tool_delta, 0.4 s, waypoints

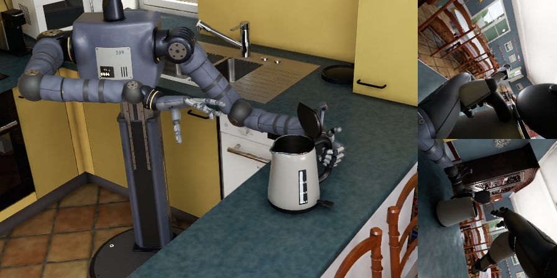R -82 797 1538, 45 65 -61, 88 -46 16, 96, tips 15 -12 123, 25 127 113, 4 153 102, -13 107 122, -28 104 102. L 287 890 1501, -51 -14 -85, -84 -10 53, 0, tips 95 -63 79, 19 -32 78, 6 -33 72, -9 -31 66, -10 -23 78. Camera 1040, -3 48 88, 100 6 0

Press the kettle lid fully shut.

R500500499500500500500t500500500i501506495m500500500 L532531536508503499500t500500500i501499497m501499496r499498497l501501498
